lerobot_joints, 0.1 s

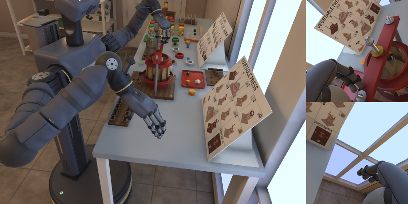R joints 98 61 -63 120 79 -98 55, 478 -248 203, 0 0 -100, 100 0 0, 96, tips 15 -12 123, 21 106 124, 4 106 125, -13 107 122, -28 104 102. L joints 134 101 -80 124 113 -100 8, 301 388 230, 0 1 -100, -90 43 0, 25, tips 14 -26 125, 24 -66 126, 6 -67 126, -10 -42 56, -22 -42 51. Torso joints 577. Base. Camera 684 -750 689, -28 76 -59, 93 37 4
{"right_j1.pos": 98.0, "right_j2.pos": 60.7, "right_j3.pos": -62.9, "right_j4.pos": 120.0, "right_j5.pos": 78.7, "right_j6.pos": -98.0, "right_j7.pos": 55.2, "right_grip.pos": 100, "right_thumb_x.pos": 14.9, "right_thumb_y.pos": -12.0, "right_thumb_z.pos": 123.1, "right_index_x.pos": 21.1, "right_index_y.pos": 105.6, "right_index_z.pos": 124.2, "right_middle_x.pos": 3.9, "right_middle_y.pos": 106.3, "right_middle_z.pos": 125.3, "right_ring_x.pos": -12.5, "right_ring_y.pos": 106.7, "right_ring_z.pos": 121.6, "right_little_x.pos": -28.1, "right_little_y.pos": 104.4, "right_little_z.pos": 102.2, "left_j1.pos": 134.1, "left_j2.pos": 100.5, "left_j3.pos": -79.9, "left_j4.pos": 124.5, "left_j5.pos": 113.2, "left_j6.pos": -100.5, "left_j7.pos": 7.6, "left_grip.pos": 26, "left_thumb_x.pos": 13.9, "left_thumb_y.pos": -26.1, "left_thumb_z.pos": 124.9, "left_index_x.pos": 23.7, "left_index_y.pos": -65.8, "left_index_z.pos": 125.7, "left_middle_x.pos": 5.7, "left_middle_y.pos": -66.9, "left_middle_z.pos": 126.1, "left_ring_x.pos": -10.5, "left_ring_y.pos": -42.4, "left_ring_z.pos": 55.8, "left_little_x.pos": -22.1, "left_little_y.pos": -41.8, "left_little_z.pos": 50.6, "t1.pos": 577.3, "forward.pos": 0.0, "left.pos": 0.0, "turn_left.pos": 0.0}

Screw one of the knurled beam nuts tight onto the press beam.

{"right_j1.pos": 98.0, "right_j2.pos": 60.7, "right_j3.pos": -62.9, "right_j4.pos": 120.0, "right_j5.pos": 78.7, "right_j6.pos": -97.9, "right_j7.pos": 55.2, "right_grip.pos": 100, "right_thumb_x.pos": 14.9, "right_thumb_y.pos": -12.0, "right_thumb_z.pos": 123.1, "right_index_x.pos": 21.1, "right_index_y.pos": 105.6, "right_index_z.pos": 124.3, "right_middle_x.pos": 3.9, "right_middle_y.pos": 106.3, "right_middle_z.pos": 125.3, "right_ring_x.pos": -12.6, "right_ring_y.pos": 106.7, "right_ring_z.pos": 121.6, "right_little_x.pos": -28.2, "right_little_y.pos": 104.3, "right_little_z.pos": 102.2, "left_j1.pos": 134.3, "left_j2.pos": 98.2, "left_j3.pos": -78.5, "left_j4.pos": 122.1, "left_j5.pos": 113.8, "left_j6.pos": -101.9, "left_j7.pos": 8.1, "left_grip.pos": 33, "left_thumb_x.pos": 14.5, "left_thumb_y.pos": -24.0, "left_thumb_z.pos": 124.9, "left_index_x.pos": 23.7, "left_index_y.pos": -69.8, "left_index_z.pos": 125.7, "left_middle_x.pos": 5.5, "left_middle_y.pos": -69.8, "left_middle_z.pos": 126.0, "left_ring_x.pos": -10.4, "left_ring_y.pos": -40.8, "left_ring_z.pos": 61.6, "left_little_x.pos": -21.5, "left_little_y.pos": -40.1, "left_little_z.pos": 54.9, "t1.pos": 577.4, "forward.pos": 0.0, "left.pos": 0.0, "turn_left.pos": 0.0}
